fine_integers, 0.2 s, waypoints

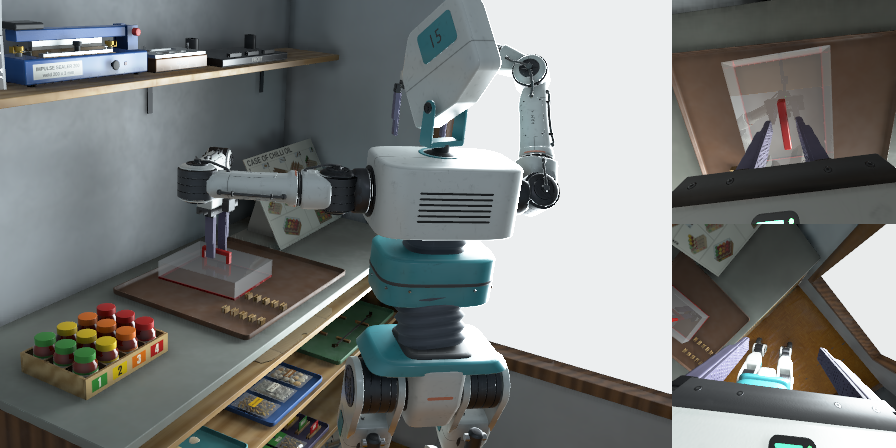R 436 -63 1278, 0 0 -100, 0 -100 0, 128. L 392 491 936, -1 0 -100, 81 -59 -1, 44. Base. Camera -1460 563 1679, 92 -20 -33, -19 -98 8
43573,-6299,127775,-31416,-7,2,12800,39200,49054,93603,-27961,-14199,50,4385,0,0,0

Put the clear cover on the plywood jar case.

43564,-6305,127786,-31415,-6,1,12800,39243,49040,92636,-27984,-14198,-16,4385,-9,8,2
